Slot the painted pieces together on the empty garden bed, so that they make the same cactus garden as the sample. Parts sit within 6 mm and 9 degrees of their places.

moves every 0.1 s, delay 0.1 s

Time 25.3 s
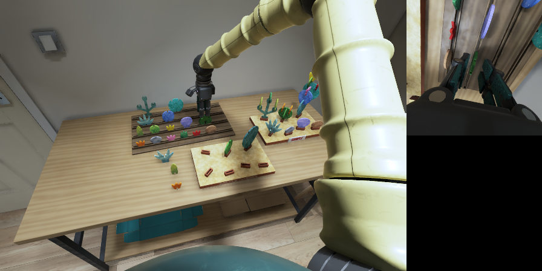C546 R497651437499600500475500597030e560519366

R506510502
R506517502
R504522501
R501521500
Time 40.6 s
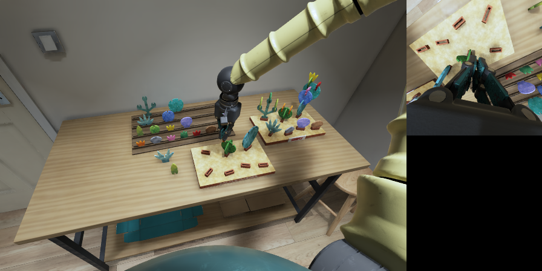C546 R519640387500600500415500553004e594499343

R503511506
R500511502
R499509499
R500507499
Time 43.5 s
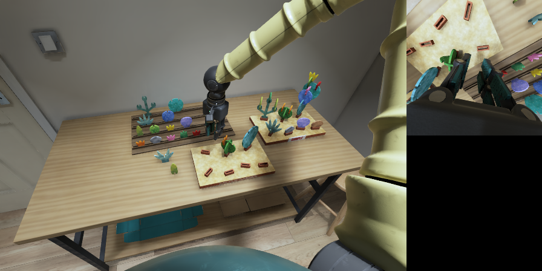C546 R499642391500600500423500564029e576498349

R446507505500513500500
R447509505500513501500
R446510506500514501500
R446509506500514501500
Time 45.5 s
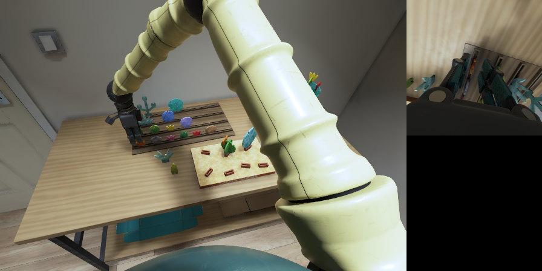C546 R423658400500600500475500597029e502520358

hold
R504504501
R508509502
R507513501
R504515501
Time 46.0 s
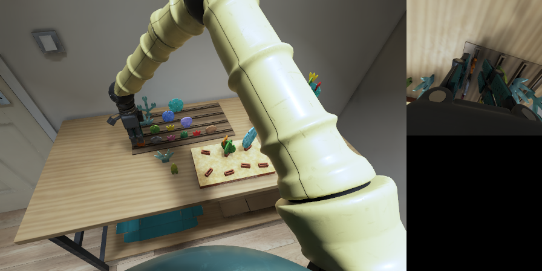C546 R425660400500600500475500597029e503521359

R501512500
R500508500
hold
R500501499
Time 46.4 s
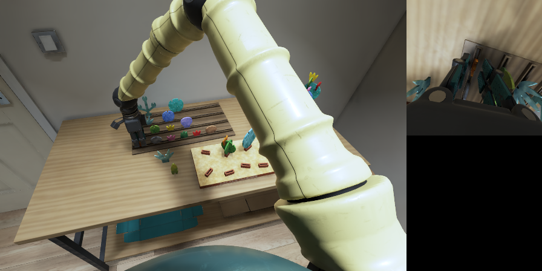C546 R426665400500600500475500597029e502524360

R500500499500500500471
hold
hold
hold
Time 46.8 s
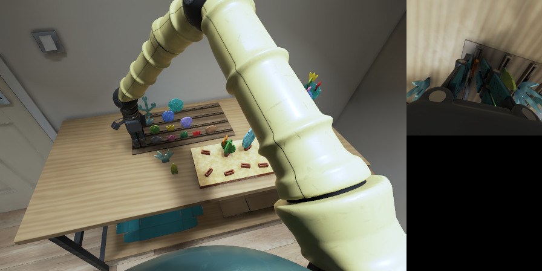C546 R426665400500600500475500597004e502524360

hold
R499499500
hold
hold
R500500500
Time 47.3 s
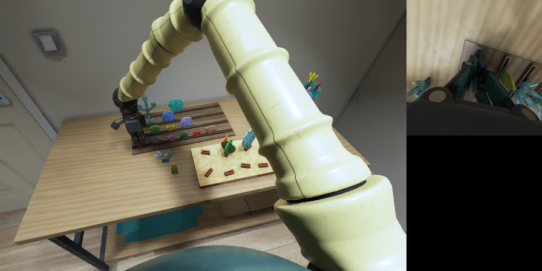C546 R426665400500600499475500597004e502524360

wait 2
R500496500
R501491500
R502483499
R505477498500499500500
R515473496500496500500e523480497
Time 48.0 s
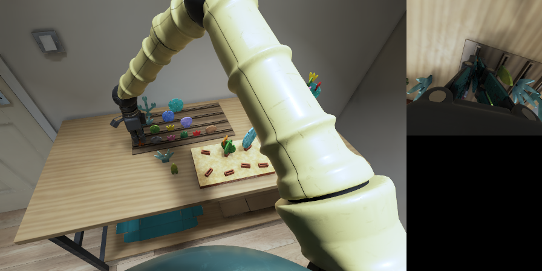C546 R427659400500600500474500597004e505519358

R527472494500494500500
R539474492500492500500
R547478490499490500500
R553483488499488500500
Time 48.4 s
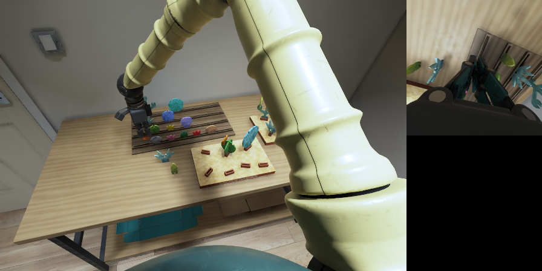C546 R439648397499600501464499593004e521507356

R556486487499488499500
R554488488499488499500
R551490489500488499500
R550491489500488499500e548489494
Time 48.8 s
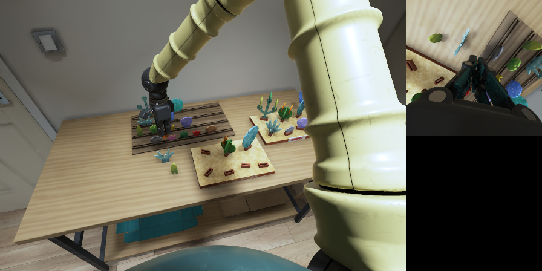C546 R466641391499600500446499584004e542498353

R551491489499488499500
R552491489499488499500
R552491489500487499500
R553491488500487499500
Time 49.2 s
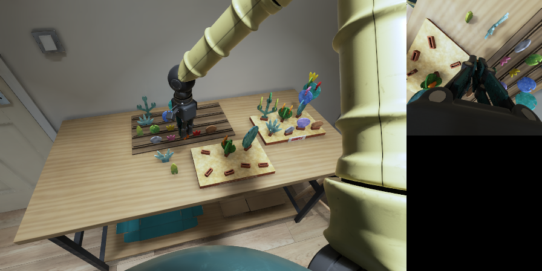C546 R485638387499600500433499574004e564494348

R554491487500488499500
R554493488499489499500e556500482
R552495489499490499500e555504482
R546500490500492499500
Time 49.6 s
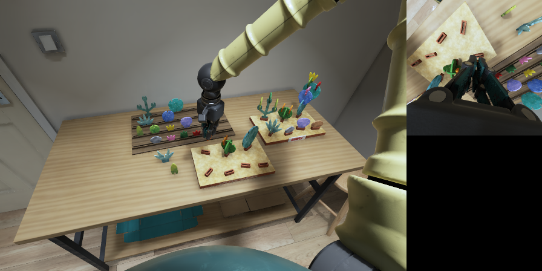C546 R509634382499600500421499561004e589493340

R538504492500493499500
R527507494500495499500
R516510497500497499500
R507509499
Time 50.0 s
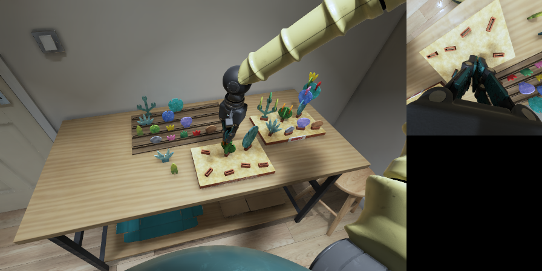C546 R523636379499600500415499553004e599495336

R502506499
hold
hold
R500500500
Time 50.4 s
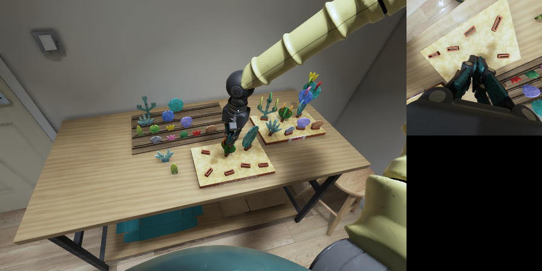C546 R525639378500600500415499553004e599495337

hold
hold
hold
hold
R503500507500501500500
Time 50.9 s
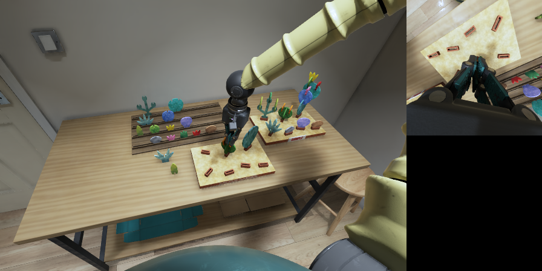C546 R525639378500600500415499553004e599495337

R505501513
R506505514499501500500
R505509511500501500500
R502511506e499507508
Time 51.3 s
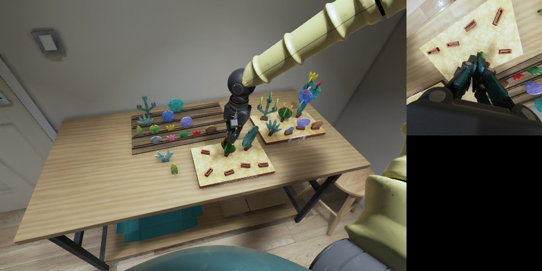C546 R527641384499600499416500554004e600498339

R500510501e497506507
R500509499
R500508499
hold
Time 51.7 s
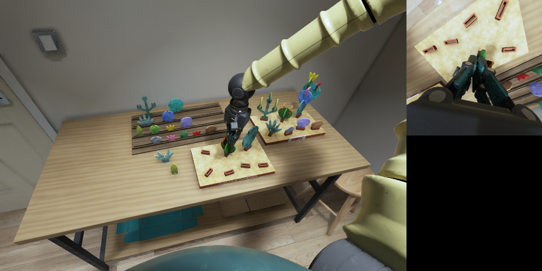C546 R527645384499600500416500554004e599500341

R499501500
hold
hold
R500503500
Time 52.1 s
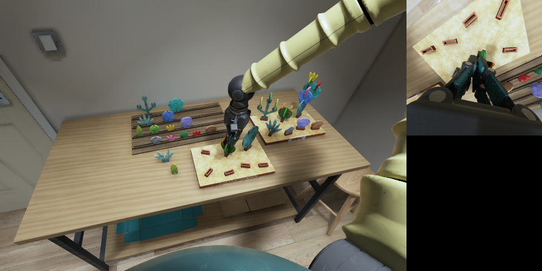C546 R527646384499600500416499554004e599501342

R500507500
R500506500
hold
hold
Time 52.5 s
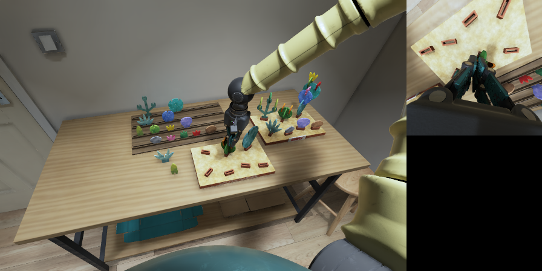C546 R527648384499600500416500554004e598501343

R500500499500500500510
R499500500500500500508
R499500500
hold
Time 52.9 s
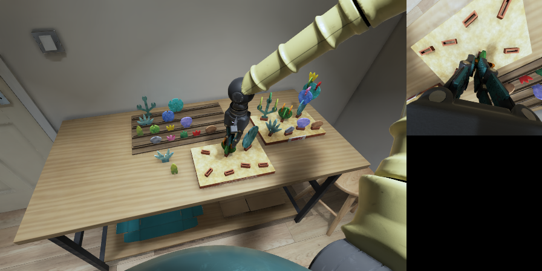C546 R527648384499600500416500554014e598501343

hold
hold
R500496500
R499491500
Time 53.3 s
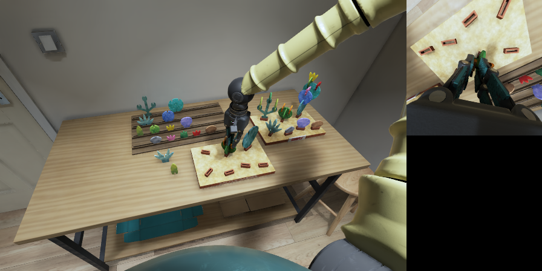C546 R527648384499600500416500554014e598501342

R497485501500501500500
R492481504
R479481513500503499500e489497503
R465485522499506499506e475499513
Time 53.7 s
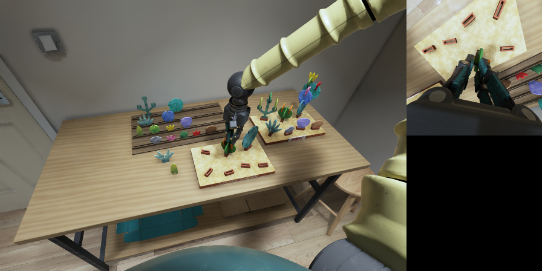C545 R525641386499600500417499556014e596499341

R457490528499507500500
R455493529500508500510
R455495528501509500500
R454495529501509501503
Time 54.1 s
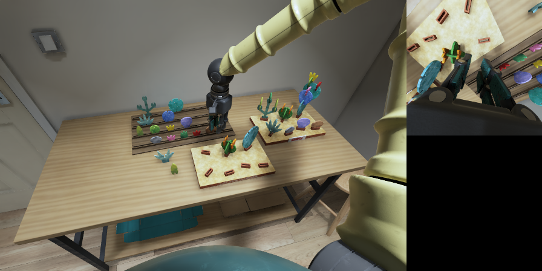C546 R507637398500600499424501565026e579499349

R455496529501509501500
R457497528500509501500e464511515
R458498527500510500500e464512515
R457497528501510500500
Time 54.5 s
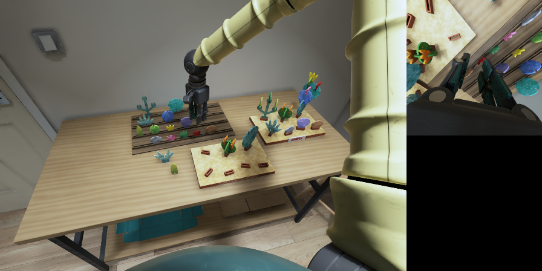C546 R487635410500600499434501575029e562504356

R456497528501510501500
R456497528501510501500
R458497528501510500500
R457497528501510500500
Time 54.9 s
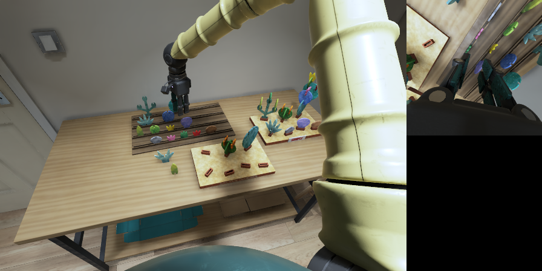C546 R468634423500600499446501584029e544510361

R457497527501510501500
R459497526501509501500
R458497528501509500500e461526507
R455498530501509500500
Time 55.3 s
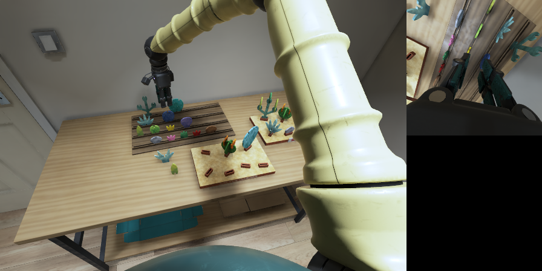C545 R447632437500600499460501592029e526520365

R455499529501509500500
R457499527501508500500
R463500523501506501500
R470501520501504501500
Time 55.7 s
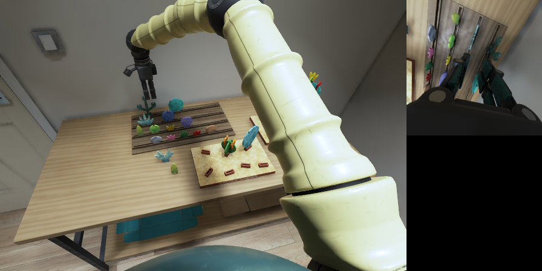C546 R430632447500600498471501596029e507535367

R478503516501503500500
R484504511501502500500
R492503505
R498502502
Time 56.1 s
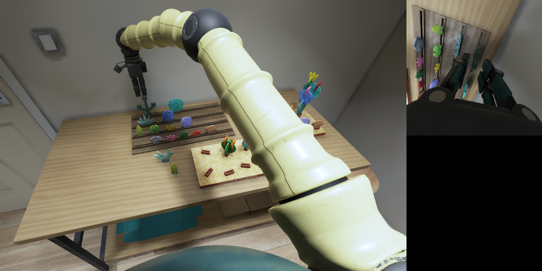C546 R421633453500600499475501597029e498545366

R500501501
hold
hold
hold
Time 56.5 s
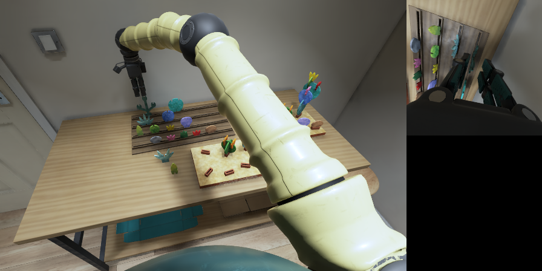C546 R421634454499600499475501597029e498545366

hold
hold
hold
R505506501
R510513502501501500500
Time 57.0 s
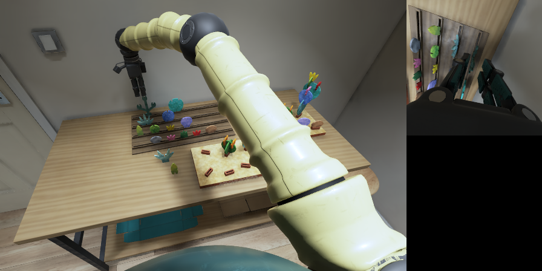C545 R423636454500600500475500597029e499545367

R509524502
R504532501500500500500
R500537500
R499536500
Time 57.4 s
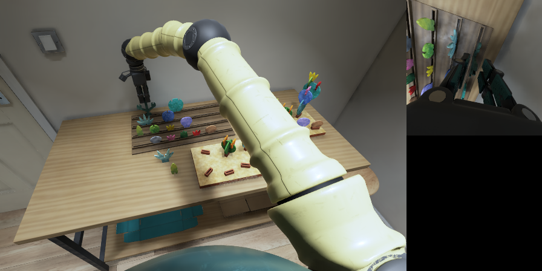C546 R424650454500600499475500597029e499551368

R501531500
R501526500
R500518500
R499511499
